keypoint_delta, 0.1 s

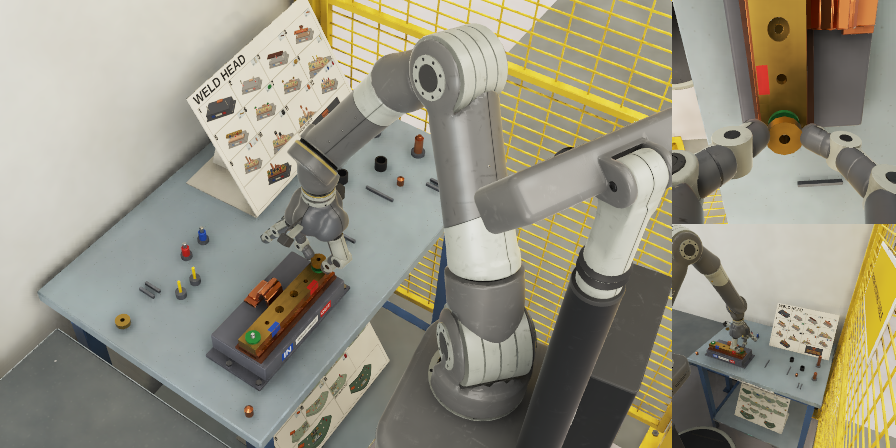R -28 1331 1079, -1 100 2, -75 -2 66, 23, tips 0 -23 176, 30 107 171, 0 23 178, -30 109 170. Camera 1446, 0 75 66, 100 0 0

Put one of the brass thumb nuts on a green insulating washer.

R498501501481500503524501498t500509497i500500500m500486495r500500500
